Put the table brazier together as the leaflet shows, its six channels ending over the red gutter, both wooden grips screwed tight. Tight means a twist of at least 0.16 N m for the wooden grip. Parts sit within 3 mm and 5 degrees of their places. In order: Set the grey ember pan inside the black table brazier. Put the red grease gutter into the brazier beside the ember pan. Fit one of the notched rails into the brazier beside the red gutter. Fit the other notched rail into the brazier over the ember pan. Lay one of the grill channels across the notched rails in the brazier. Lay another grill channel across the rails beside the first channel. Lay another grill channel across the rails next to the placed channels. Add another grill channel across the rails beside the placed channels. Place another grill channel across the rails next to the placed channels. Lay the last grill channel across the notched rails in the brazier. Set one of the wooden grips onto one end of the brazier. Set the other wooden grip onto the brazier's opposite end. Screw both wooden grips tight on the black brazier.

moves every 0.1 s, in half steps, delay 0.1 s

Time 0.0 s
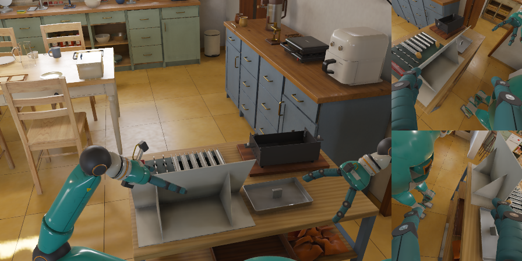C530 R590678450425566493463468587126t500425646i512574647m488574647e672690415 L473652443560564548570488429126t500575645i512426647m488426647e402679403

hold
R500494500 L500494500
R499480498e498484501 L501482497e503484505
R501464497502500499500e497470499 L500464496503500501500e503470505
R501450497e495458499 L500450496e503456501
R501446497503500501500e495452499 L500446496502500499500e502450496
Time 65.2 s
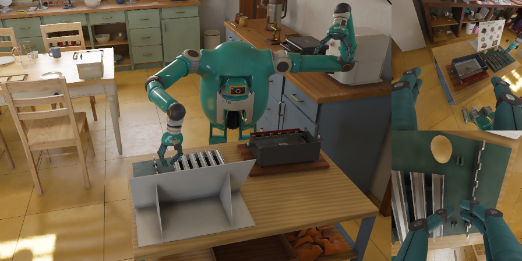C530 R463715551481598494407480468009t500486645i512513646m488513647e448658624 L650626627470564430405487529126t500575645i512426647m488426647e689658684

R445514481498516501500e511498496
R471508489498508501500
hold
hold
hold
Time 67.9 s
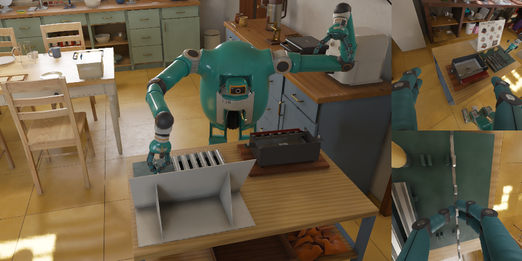C530 R453717547479598495405479478000t500491645i512506646m488506646e450658623 L650626627470564430405487529126t500575645i512426647m488426647e689658684

R500470500
R500490500
hold
hold
R514478504500492500500
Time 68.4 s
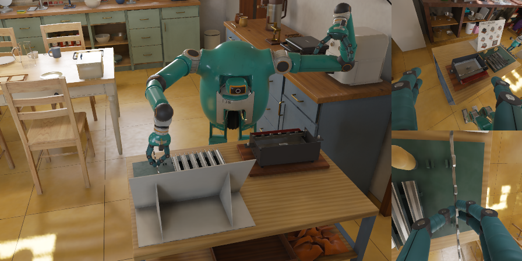C530 R453712547479598495405479478000t500491645i512506646m488506646e450656623 L650626627470564430405487529126t500575645i512426647m488426647e689658684

R533460504498482501500
R561456509497474502500e493474504
R586464513497470502500e500478500
R599472515498470501500e510486494
R600480514498470501500
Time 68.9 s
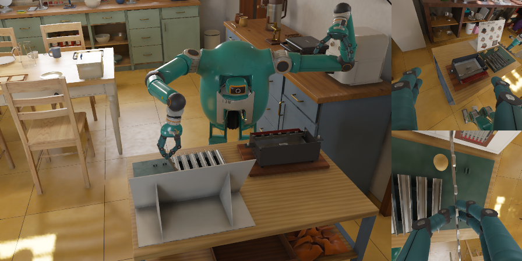C530 R468703549480597489411477460000t500491645i512506646m488506646e449652624 L650626627470564430405487529126t500575645i512426647m488426647e689658685

R602480513498470501500
R602480513498472501500
R603480515498472501500
R601480516497470502500
R600482514497470502500e543486482
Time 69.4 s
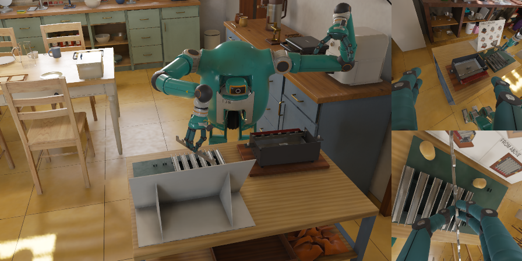C530 R499697553482596480428474435000t500491645i512506646m488506646e458650619 L650626627470564430405487529126t500575645i512426647m488426647e689658684

R600482514498472501500e550484483
R600482514498472501500e555488483
R602480513498470501500e558488485
R600482514498472501500
R600480514497472502500
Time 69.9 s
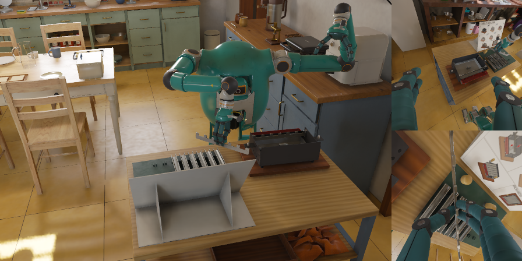C530 R527692557487596475449472419000t500491645i512506646m488506646e474647615 L650626627470564430405487529126t500575645i512426647m488426647e689658684

R601480516497470502500
R600482514498470501500
R600482514498470501500
R601486516497472502500
R601494516496472500500e575488506
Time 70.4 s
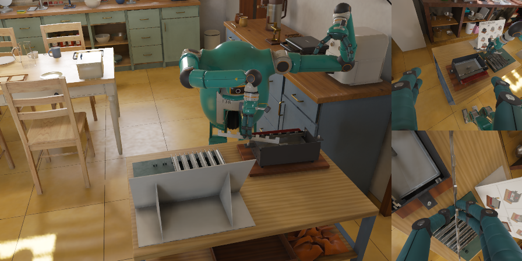C530 R552688560492595470471469409000t500491645i512506646m488506646e489645613 L650626627470564430405487529126t500575645i512426647m488426647e689658684

R603502515496470500500e575492510
R600512514497468502500e577500514
R598524513498470501500e578510515
R595532512498470501500e576514521
R590536513497472502500e574516524
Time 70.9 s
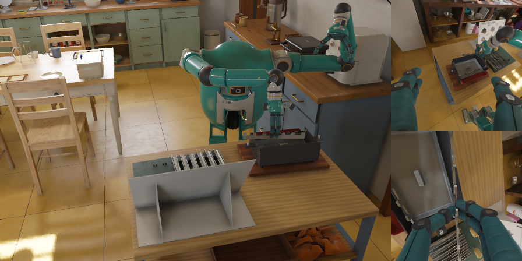C530 R579691564500594467498467406000t500491645i512506646m488506646e511644616 L650626627470564430405487529126t500575645i512426647m488426647e689658684

R573530511496478500500
R551522508497484499500
R527510503
R509502499500496500500
hold
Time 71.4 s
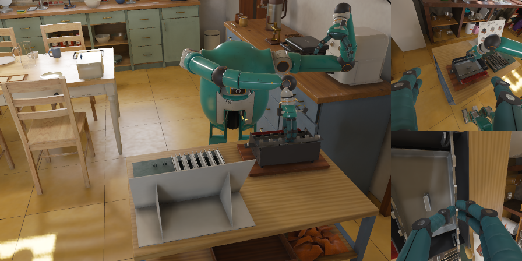C530 R594698566505594466513465407000t500491645i512506646m488506646e526648622 L650626627470564430405487529126t500575645i512426647m488426647e689658684

R498498501
hold
hold
hold
R502504499501500497500
R501510497502500496500
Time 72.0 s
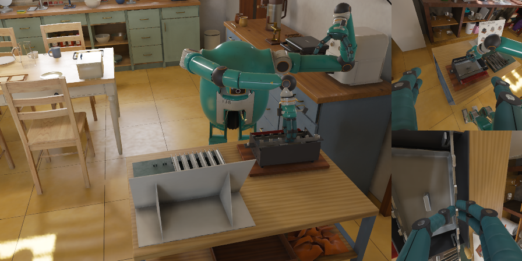C530 R594698566505594466514465407000t500491645i512506646m488506646e525648621 L650626627470564430405487529126t500575645i512426647m488426647e689658684

R501512497502500496500
R500510500
R498506501
R496504500
R497504499499500503500
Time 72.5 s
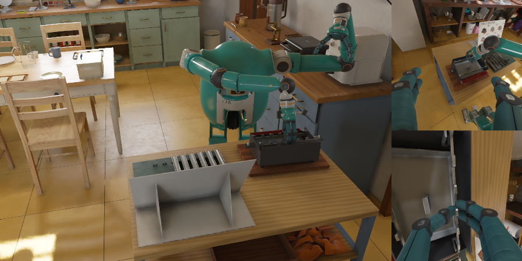C530 R594700566507594467513466407000t500491645i512506646m488506646e524649621 L650626627470564430405487529126t500575645i512426647m488426647e689658684

R500504500500500504500
R502504503
R500504504
R499502503
R500502504
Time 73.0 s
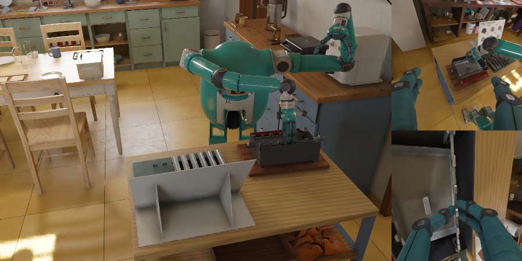C530 R594701566505594467513466407000t500491645i512506646m488506646e525650621 L650626627470564430405487529126t500575645i512426647m488426647e689658684

R501502502
R500504500
hold
R501500502
hold
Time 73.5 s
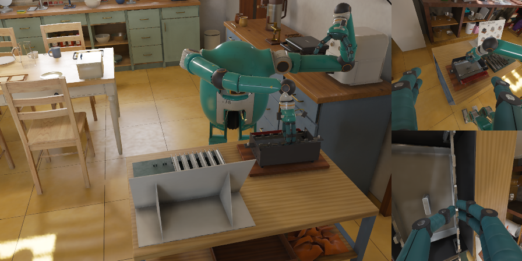C530 R594702566505594467513466407000t500491645i512506646m488506646e525650621 L650626627470564430405487529126t500575645i512426647m488426647e689658684

hold
hold
R501502502496500500500t500520489i500485492m500484492
R501506502493500500500t500517492i500487494m500487494
R499508503490500499500t500515493i500489495m500488494
R499510503490500499500t500513494i500490495m500489495
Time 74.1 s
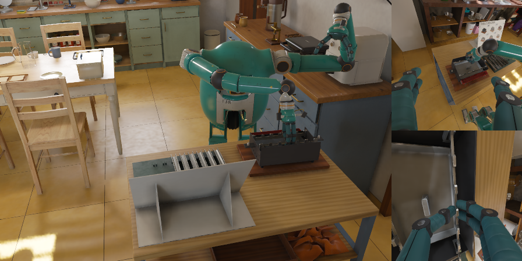C530 R594703566505593463513463408000t500491645i512507646m488507646e524651621 L650626627470564430405487529126t500575645i512426647m488426647e689658684

R501514502492500498500t500512494m500489495
R501516502492500498500t500510495i500489495m500489495
R499516503491500501500i500490495m500489495
R499514503493500500500t500509496i500490496
R501508502495500499500m500489495
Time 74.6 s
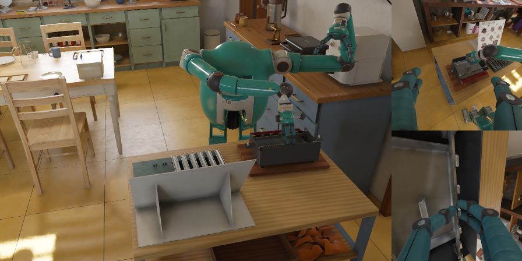C530 R594706566506589455513454412000t500492644i512508647m488508647e520653619 L650626626470564430405487529126t500575645i512426647m488426647e689658684

Rt500508496
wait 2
Rt500504498i500495498m500495498
R499500503t500501500i500501500m500500501
R500500504t500499500i500502500m500502500
R500498504t500497500i500502500m500502499
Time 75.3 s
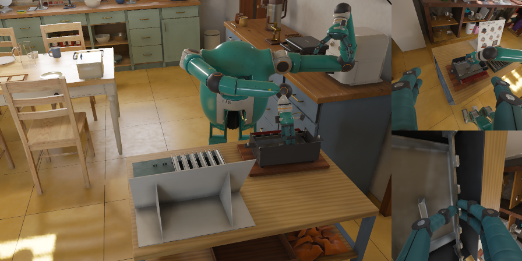C530 R594707566507588454513453412002t500491645i512510647m488510648e520654619 L650626627470564430405487529126t500575645i512426647m488426647e689658684

Rt500496500i500502499m500502499
Rt500498500
hold
hold
R499474498
R493450500502502499500t500499501m500498500e495466499
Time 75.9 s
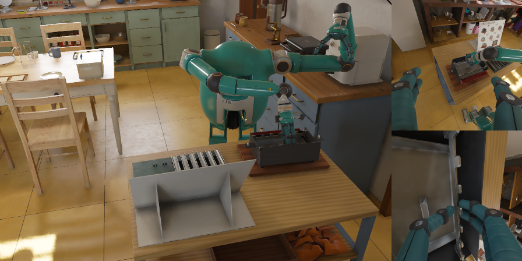C530 R594706567507589454513453412007t500488645i512513647m488512647e520652619 L650626627470564430405487529126t500575645i512426647m488426647e689658684

R464446498504512495500t500502499i500497499m500496498
R432458498507520492500t500500501i500498500m500499500
R409476494511526487500
R398490492512530484500
R397496493512532484500e399508484
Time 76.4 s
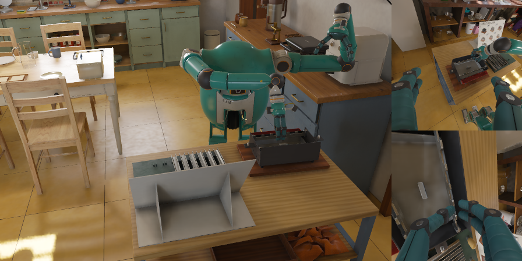C530 R581695566507590457498457410006t500488645i512511646m488511647e507648615 L650626627470564430405487529126t500575645i512426647m488426647e689658684

R398498494513530486500e401506492
R398502494513530486500e405512499
R399506493513530486500e409516506
R399510493513530486500e409518511
R399516493510532485500e410522517
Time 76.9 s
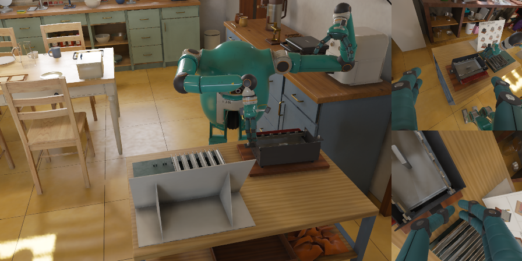C530 R553695564509593465466470411006t500488646i512511646m488511647e479651614 L650626627470564430405487529126t500575645i512426647m488426647e689658684

R400522495510532485500e413524522
R400524495513530486500
R400530495513530486500
R399528493512530484500
R400528495512530484500
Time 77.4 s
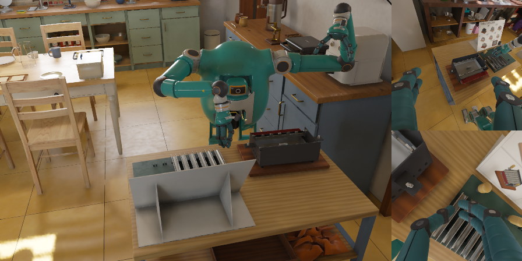C530 R523702563514595472436487425006t500488646i512511646m488511647e452659622 L650626627470564430405487529126t500575645i512426647m488426647e689658684

R402528494511530487500
R400528495511530487500e441510541
R399530493512530484500
R399528493512530484500
R399530496513530486500
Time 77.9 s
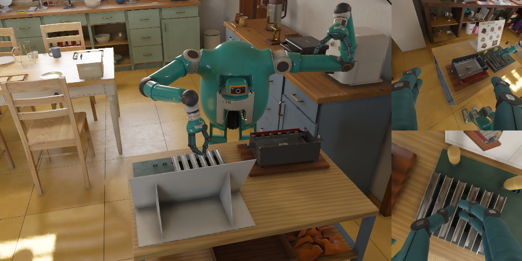C530 R498709562520595477418503443006t500488646i512511646m488511647e438663631 L650626627470564430405487529126t500575645i512426647m488426647e689658684

R400528495511530487500
R406528494510530485500
R422522496507524489500
R443516498505518493500
R471508498502510496500
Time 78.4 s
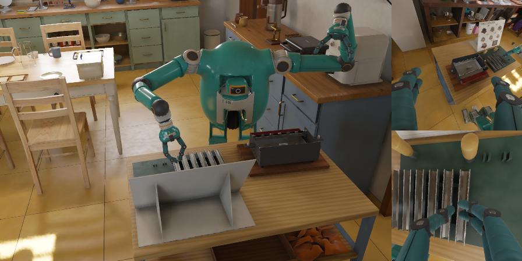C530 R471717561527594480407520470006t500488646i512511646m488511647e428666642 L649626627470564430405487529126t500575645i512426647m488426647e689658684

R492502498502502499500
R500500500
hold
hold
hold
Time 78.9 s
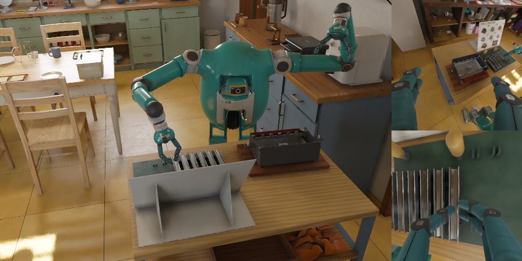C530 R469717560528594481406522472006t500488646i512511646m488511647e428667642 L650626627470564430405487529126t500575645i512426647m488426647e689658684

hold
R502516499
R503534501500502500500e499508503
R501538502
R500530500t500505500i500496500m500495500
R503518501t500506500i500495500m500494500
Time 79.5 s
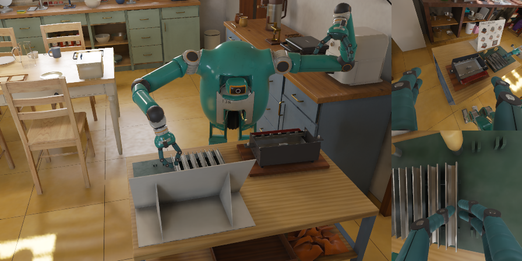C530 R469724561527594481406522473006t500488646i512511646m488511647e428668642 L650626627470564430405487529126t500575645i512426647m488426647e689658684

Rt500500499i500495500m500494499
Rt500504498i500498499
R500504500t500512494i500492496m500491495
Rt500520490i500488494m500486493
Rt500522488i500486493m500484492
Rt500521489i500486493
R500496500
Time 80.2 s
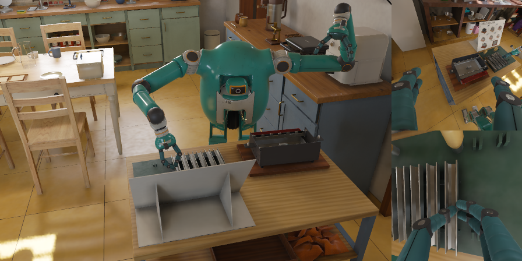C530 R470725561528594481406522473000t500492645i512507646m488507647e428669642 L650626627470564430405487529126t500575645i512426647m488426647e689658684

R500484500
R500460500
R500438500
R500436500t500518491i500487494m500485493
R500446500t500520490i500486493m500484492
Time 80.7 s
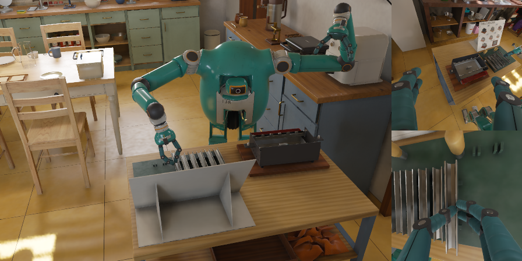C530 R470717561527594481406522473000t500492645i512507646m488507647e428666642 L650626627470564430405487529126t500575645i512426647m488426647e689658684

R500470500t500520489
hold
hold
R525492504
R553482511
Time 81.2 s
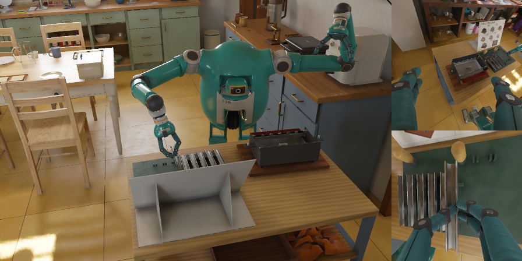C530 R470710561527594481406522473000t500492645i512507646m488507647e428663642 L650626627470564430405487529126t500575645i512426647m488426647e689658684

R578476515
R591472517498502501500
R598470518e525488474
R598470518499502498500e530486469
R601470518
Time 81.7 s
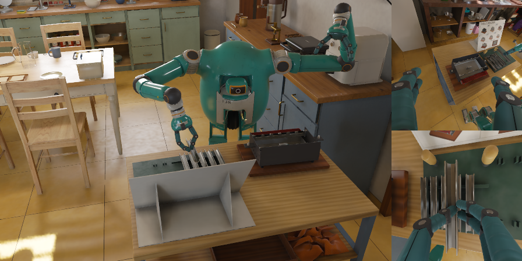C530 R490704564527594479406521474000t500492645i512507646m488507647e432661637 L650626627470564430405487529126t500575645i512426647m488426647e689658684

R599470519500502500500
R601468518500502500500
R601468518500502500500
R599470519
R599470519499502498500
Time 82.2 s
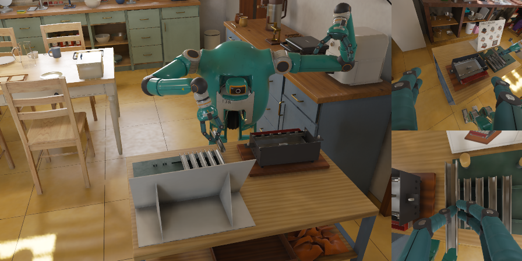C530 R520695570526594479405521476000t500492645i512507646m488507647e448658624 L650626627470564430405487529126t500575645i512426647m488426647e689658684

R599470519e568478466
R598470518500502500500e572474468
R598470518e577476470
R601474518498502501500e582478474
R601476520497502499500e585478479
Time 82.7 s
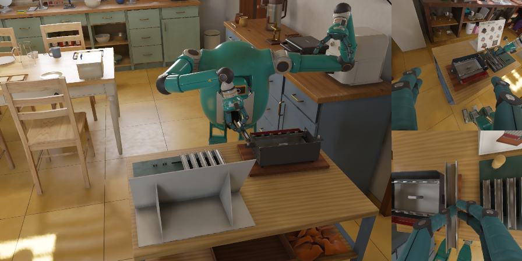C530 R547687575526594478405521477000t500492645i512507646m488507647e469652615 L650626627470564430405487529126t500575645i512426647m488426647e689658684

R601484520
R601498520499502498500
R603504519
R603512519498502501500
R599520519498502501500
